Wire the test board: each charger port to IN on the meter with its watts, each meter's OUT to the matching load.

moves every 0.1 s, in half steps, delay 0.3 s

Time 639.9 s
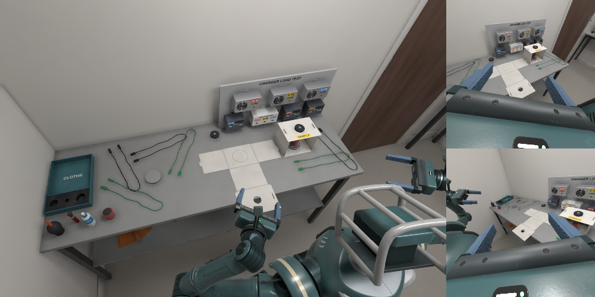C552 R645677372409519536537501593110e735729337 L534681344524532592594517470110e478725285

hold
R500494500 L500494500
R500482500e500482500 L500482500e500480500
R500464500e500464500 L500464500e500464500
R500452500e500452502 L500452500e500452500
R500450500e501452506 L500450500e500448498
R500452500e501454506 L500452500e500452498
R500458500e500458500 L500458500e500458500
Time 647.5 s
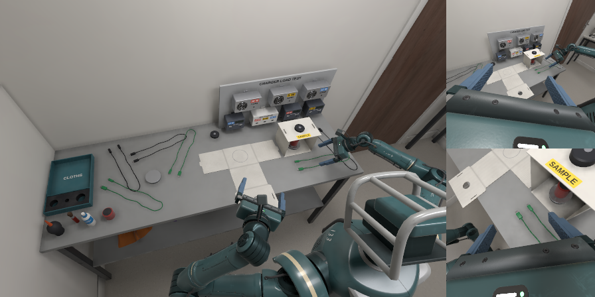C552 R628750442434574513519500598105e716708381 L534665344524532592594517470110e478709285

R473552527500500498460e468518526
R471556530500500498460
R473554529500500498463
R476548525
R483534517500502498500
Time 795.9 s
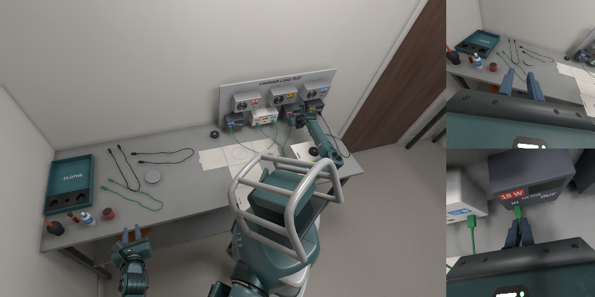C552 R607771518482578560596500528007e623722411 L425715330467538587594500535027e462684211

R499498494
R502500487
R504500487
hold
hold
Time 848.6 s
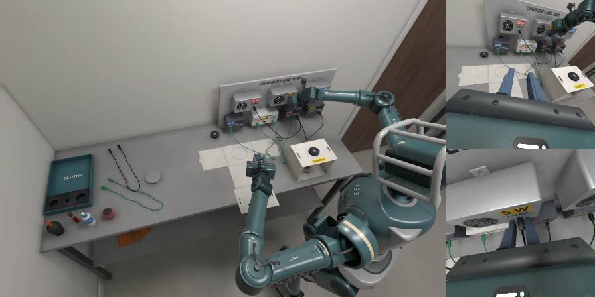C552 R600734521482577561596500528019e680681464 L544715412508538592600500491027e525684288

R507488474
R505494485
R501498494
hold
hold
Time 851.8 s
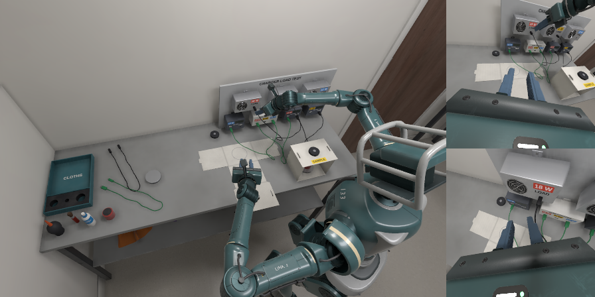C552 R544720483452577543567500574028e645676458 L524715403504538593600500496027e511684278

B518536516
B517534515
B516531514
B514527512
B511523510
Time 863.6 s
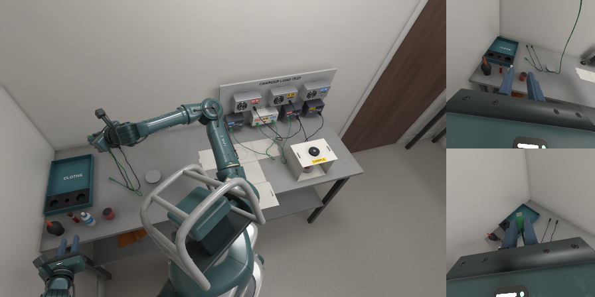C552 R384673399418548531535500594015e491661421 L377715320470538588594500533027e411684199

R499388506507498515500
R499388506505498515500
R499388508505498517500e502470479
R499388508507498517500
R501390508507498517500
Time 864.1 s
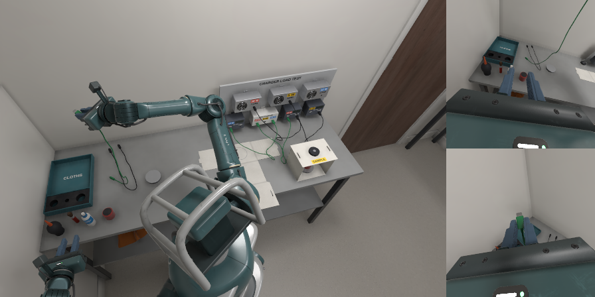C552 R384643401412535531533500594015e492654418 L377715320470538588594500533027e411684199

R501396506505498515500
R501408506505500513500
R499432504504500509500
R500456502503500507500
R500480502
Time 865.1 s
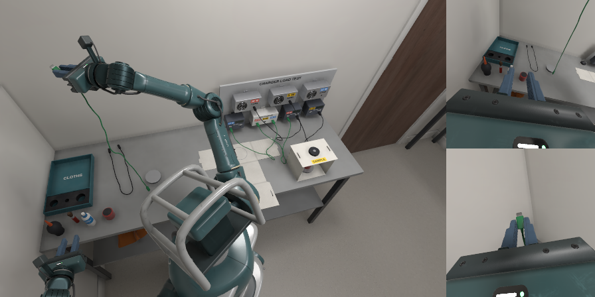C552 R384609403407517532532500595015e490646410 L377715320470538588594500533027e411684199

hold
hold
hold
hold
hold
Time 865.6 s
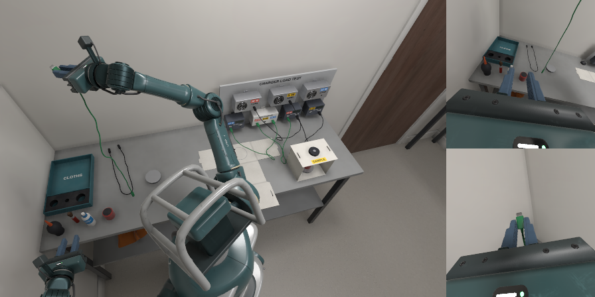C552 R384609403407517532532500595015e490646410 L377715320470538588594500533027e411684199

hold
hold
hold
hold
hold
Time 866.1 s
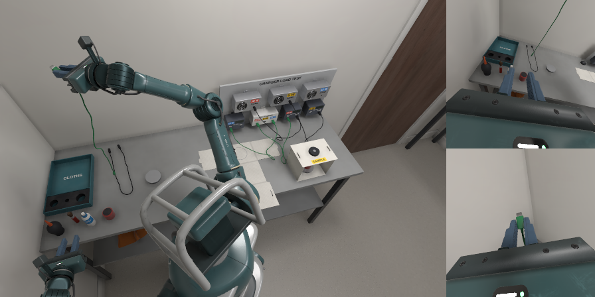C552 R384610403407517532532500595015e490646410 L377715320470538588594500533027e411684199

hold
hold
hold
hold
hold
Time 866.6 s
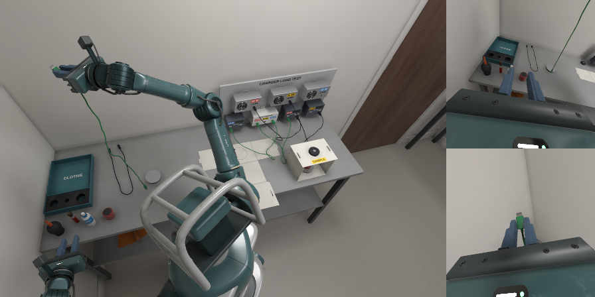C552 R384610403407517532532500595015e490646410 L377715320470538588594500533027e411684199

hold
hold
hold
hold
hold
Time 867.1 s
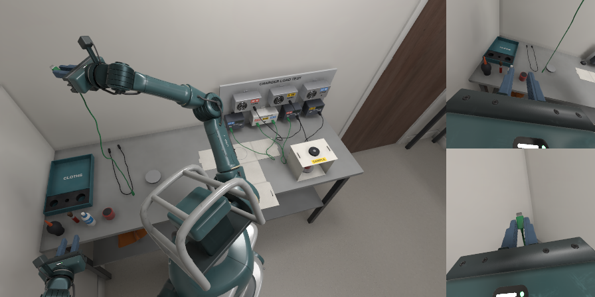C552 R384610403407517532532500595015e490646410 L377715320470538588594500533027e411684199

hold
hold
hold
hold
hold
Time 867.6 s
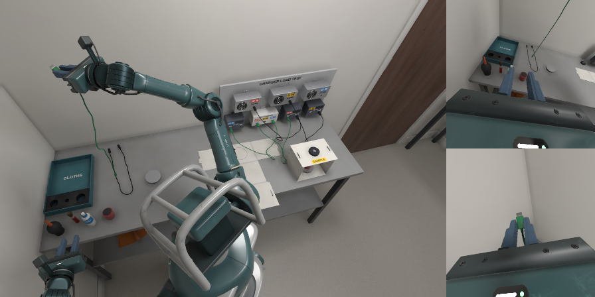C552 R384610403407517532532500595015e490646410 L377715320470538588594500533027e411684199

hold
hold
hold
hold
hold
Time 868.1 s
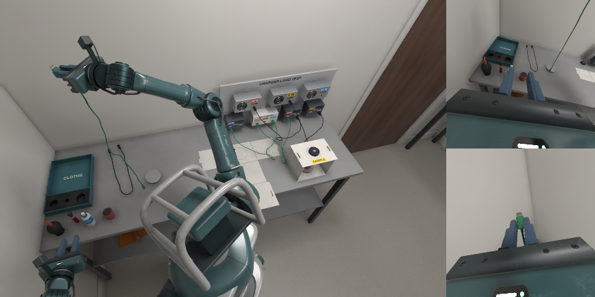C552 R384610403407517532532500595015e490646410 L377715320470538588594500533027e411684199

hold
hold
hold
hold
hold
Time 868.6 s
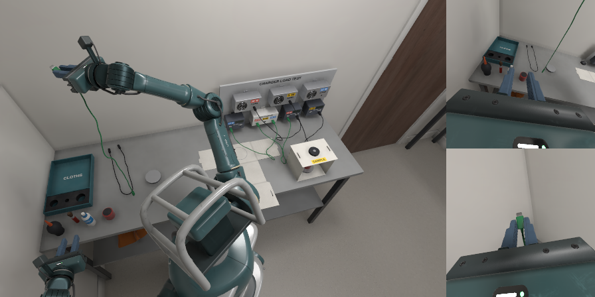C552 R384610403407517532532500595015e490646410 L377715320470538588594500533027e411684199

hold
hold
hold
hold
hold
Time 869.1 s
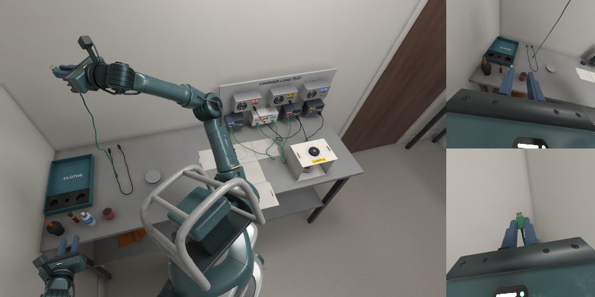C552 R384610403407517532532500595015e490646410 L377715320470538588594500533027e411684199

hold
hold
hold
hold
hold
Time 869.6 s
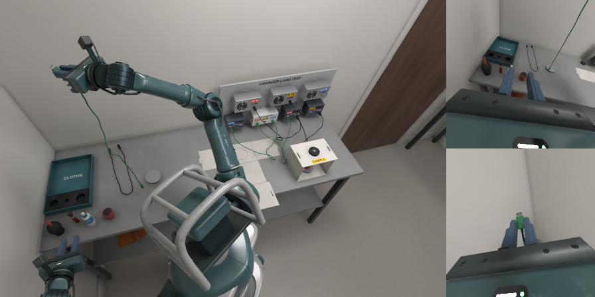C552 R384610403407517532532500595015e490646410 L377715320470538588594500533027e411684199

hold
hold
hold
hold
hold
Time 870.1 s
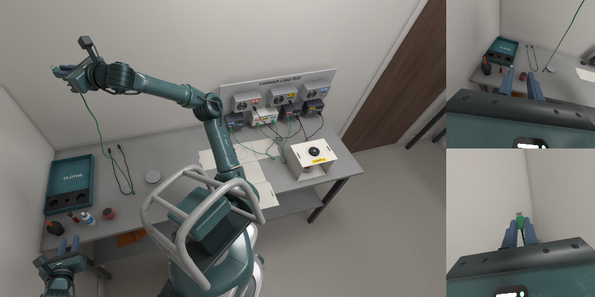C552 R384610403407517532532500595015e490646410 L377715320470538588594500533027e411684199

hold
hold
hold
hold
hold
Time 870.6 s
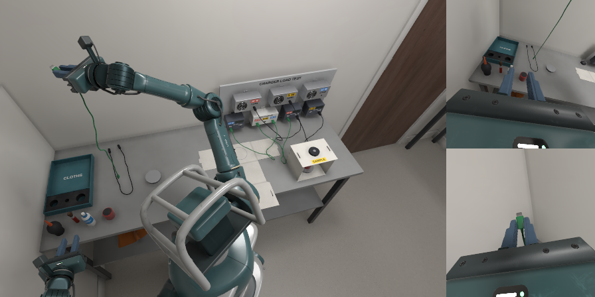C552 R384610403407517532532500595015e490646410 L377715320470538588594500533027e411684199

hold
hold
hold
hold
hold
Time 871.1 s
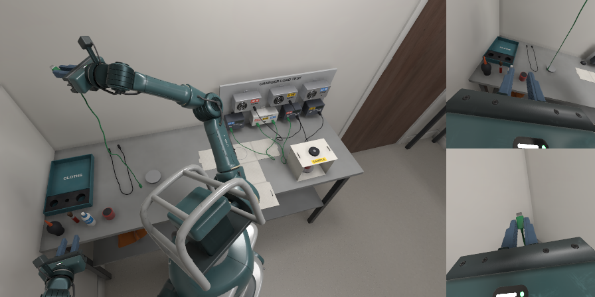C552 R384610403407517532532500595015e490646410 L377715320470538588594500533027e411684199

hold
hold
hold
hold
hold
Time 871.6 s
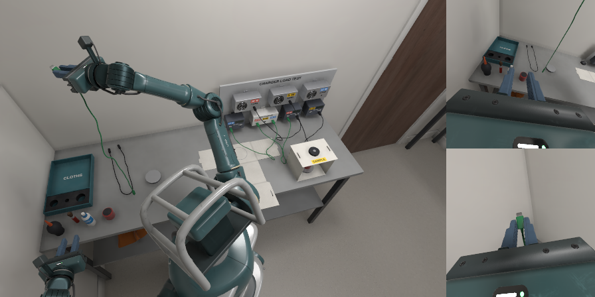C552 R384610403407517532532500595015e490646410 L377715320470538588594500533027e411684199

hold
hold
hold
hold
hold
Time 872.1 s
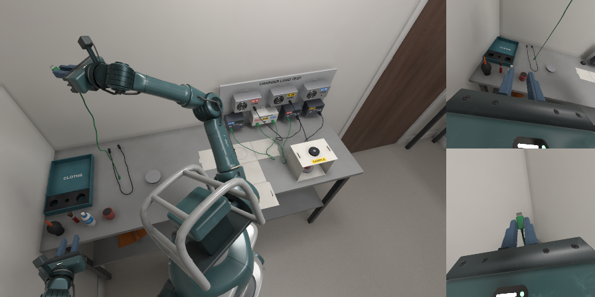C552 R384610403407517532532500595015e490646410 L377715320470538588594500533027e411684199

hold
hold
hold
hold
hold
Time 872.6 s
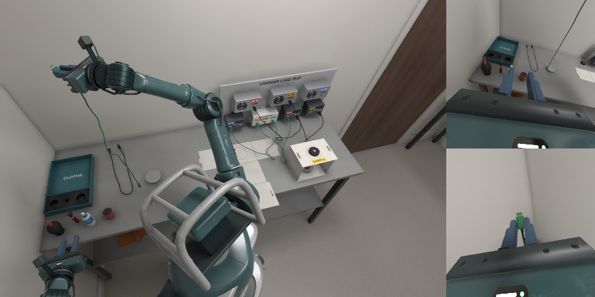C552 R384610403407517532532500595015e490646410 L377715320470538588594500533027e411684199

hold
hold
hold
hold
hold
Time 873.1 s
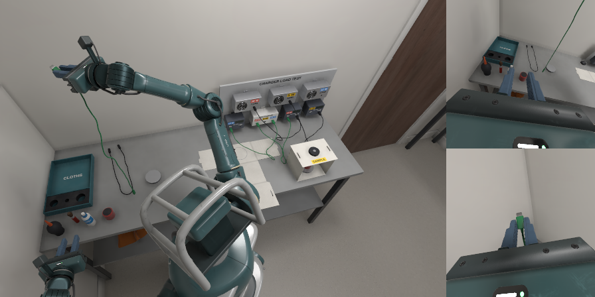C552 R384610403407517532532500595015e490646410 L377715320470538588594500533027e411684199

hold
hold
hold
hold
hold
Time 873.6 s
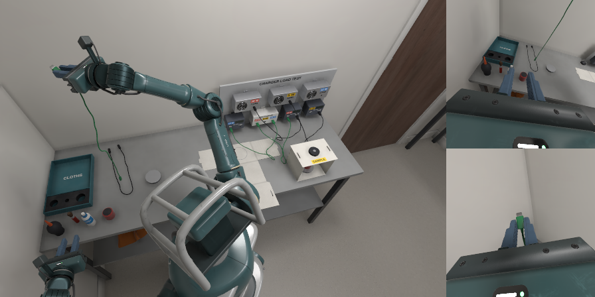C552 R384610403407517532532500595015e490646410 L377715320470538588594500533027e411684199

hold
B497498499
B491492495
R502500502 B483484490
B475477486
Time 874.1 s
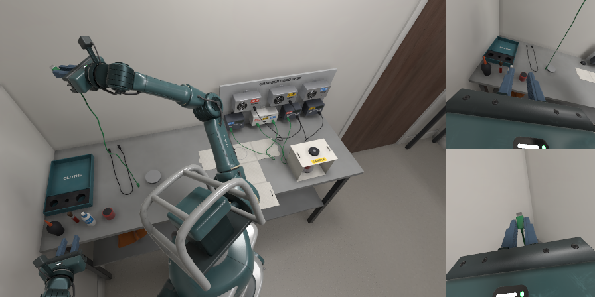C552 R384610403407518532532500595015e490646410 L377715320470538588594500533027e411684200

B469472482
B465469480
B464468480
B466470482
B471474484
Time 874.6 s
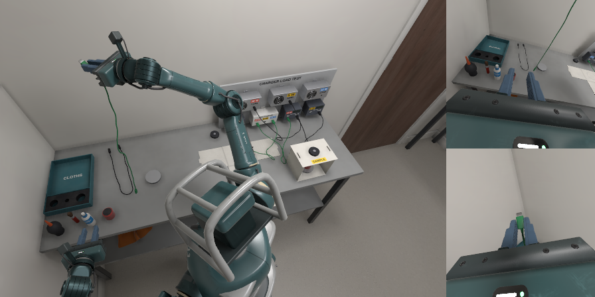C552 R408610415409517537537500593015e514646415 L396715332475538589596500528027e424684210

B477479487
B484486491
B493494495
B496496497
B493491495
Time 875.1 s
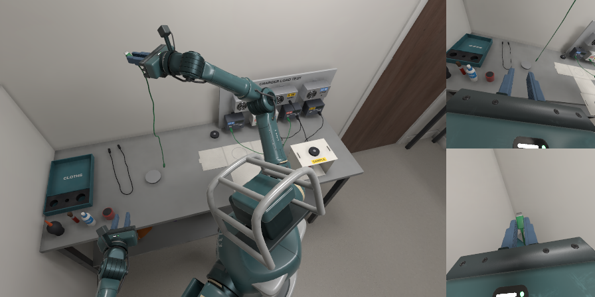C552 R434610425411517541542500591015e539646420 L417715343479538590597500522027e438684219

B486483491
B480476487
B475471484
B472468482
B472467482
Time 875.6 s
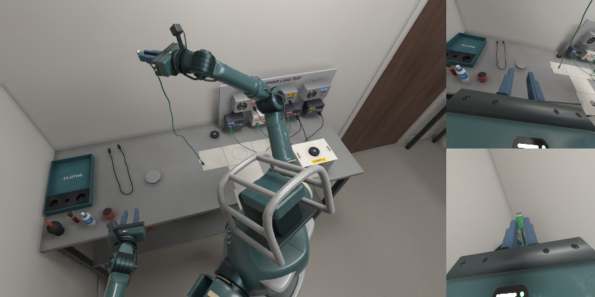C552 R444610430412517544545500589015e550646422 L426715349482538591598500520027e443684224

B473468482
B475470484
B478475486
B484481490
B490489493
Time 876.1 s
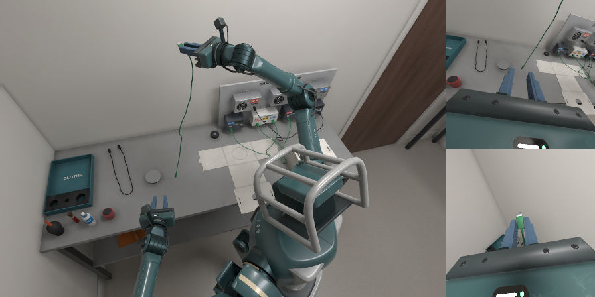C552 R474610443415517550550500586015e578646427 L450715362488538592599500513027e459684237

hold
hold
B500500500
hold
hold
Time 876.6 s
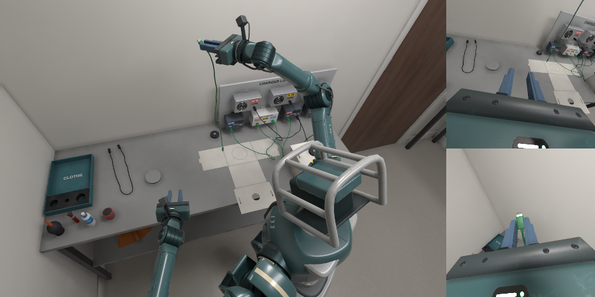C552 R484610446416517551552500585015e588646429 L458715366490538592599500511027e465684241

hold
hold
hold
hold
hold
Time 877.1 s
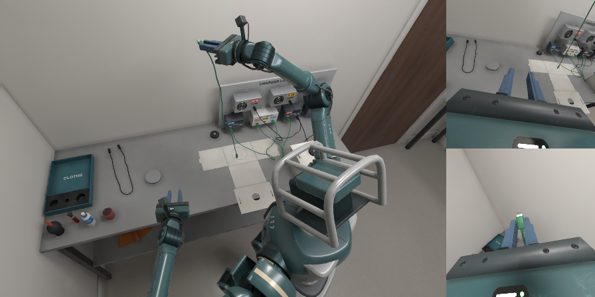C552 R484610446416517551552500585015e588646429 L458715366490538592599500511027e465684241

hold
hold
hold
hold
hold
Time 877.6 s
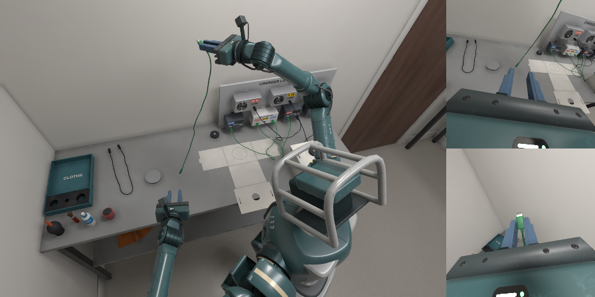C552 R484610446416517552552500585015e588646429 L458715366490538592599500511027e465684241

hold
hold
hold
hold
hold
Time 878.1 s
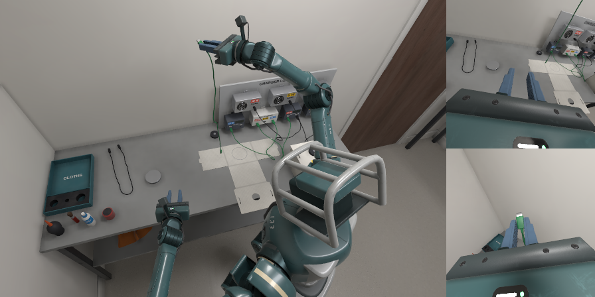C552 R484610446416517552552500585015e588646429 L458715366490538592599500511027e465684241

hold
hold
hold
hold
hold
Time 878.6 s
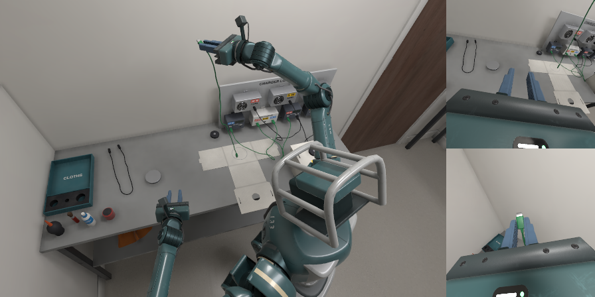C552 R484610446416517552552500585015e588646429 L458715366490538592599500511027e465684241

hold
hold
hold
hold
hold
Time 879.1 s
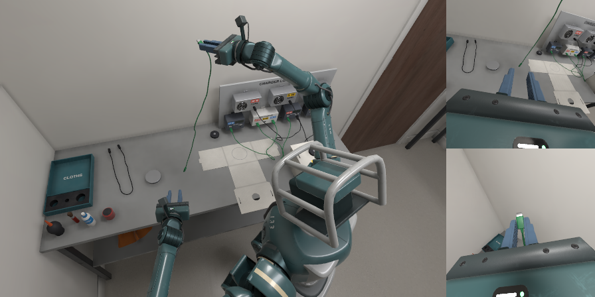C552 R484610446416517552552500585015e588646429 L458715366490538592599500511027e465684241

hold
hold
hold
hold
hold
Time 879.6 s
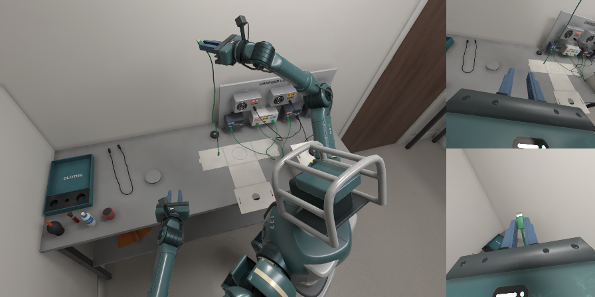C552 R484610446416517552552500585015e588646429 L458715366490538592599500511027e465684241

hold
hold
hold
hold
hold
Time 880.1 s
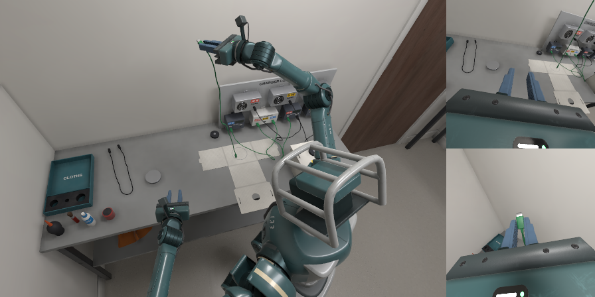C552 R484610446416517552552500585015e588646429 L458715366490538592599500511027e465684241

hold
hold
hold
hold
hold
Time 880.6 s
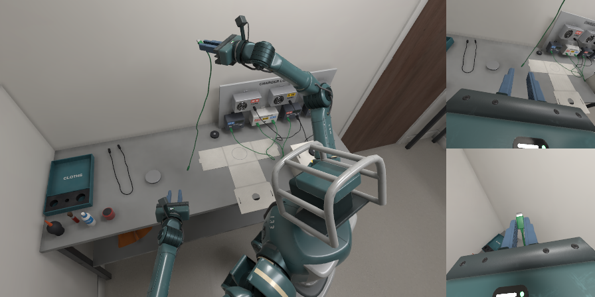C552 R484610446416517552552500585015e588646429 L458715366490538592599500511027e465684241

hold
hold
hold
hold
hold
